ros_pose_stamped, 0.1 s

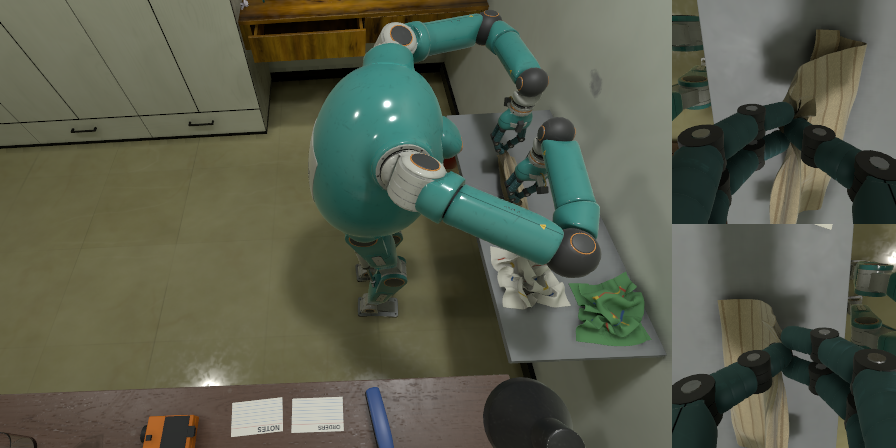R 355 -125 965, 0 -1 -100, -100 0 0, 0, tips 0 -4 142, 12 6 145, -12 5 145. L 364 69 952, 0 -1 -100, 100 0 0, 0, tips 0 9 145, 12 -2 145, -12 -3 147. Base. Camera -124 -741 1840, -3 53 -85, 100 -2 -5
right_pose: {position: {x: 0.3553, y: -0.1252, z: 0.9654}, orientation: {x: 0.708, y: -0.706, z: 0.002, w: 0.005}}
right_gripper: {position: 0.0000}
right_thumb: {thumb_x: 0.0000, thumb_y: -0.0037, thumb_z: 0.1418}
right_index: {index_x: 0.0115, index_y: 0.0063, index_z: 0.1448}
right_middle: {middle_x: -0.0115, middle_y: 0.0053, middle_z: 0.1448}
left_pose: {position: {x: 0.3640, y: 0.0689, z: 0.9516}, orientation: {x: 0.708, y: 0.707, z: -0.005, w: 0.004}}
left_gripper: {position: 0.0000}
left_thumb: {thumb_x: 0.0000, thumb_y: 0.0089, thumb_z: 0.1448}
left_index: {index_x: 0.0115, index_y: -0.0018, index_z: 0.1451}
left_middle: {middle_x: -0.0115, middle_y: -0.0030, middle_z: 0.1469}
base: {forward: 0.0000, left: 0.0000, turn_left: 0.000}

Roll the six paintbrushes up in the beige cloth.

right_pose: {position: {x: 0.3473, y: -0.1252, z: 0.9574}, orientation: {x: 0.708, y: -0.706, z: 0.002, w: 0.005}}
right_thumb: {thumb_x: 0.0000, thumb_y: 0.0091, thumb_z: 0.1347}
right_index: {index_x: 0.0115, index_y: -0.0066, index_z: 0.1388}
right_middle: {middle_x: -0.0115, middle_y: -0.0059, middle_z: 0.1395}
left_pose: {position: {x: 0.3570, y: 0.0699, z: 0.9446}, orientation: {x: 0.708, y: 0.707, z: -0.005, w: 0.003}}
left_gripper: {position: 0.0005}
left_thumb: {thumb_x: 0.0000, thumb_y: -0.0103, thumb_z: 0.1346}
left_index: {index_x: 0.0115, index_y: 0.0115, index_z: 0.1386}
left_middle: {middle_x: -0.0115, middle_y: 0.0142, middle_z: 0.1380}
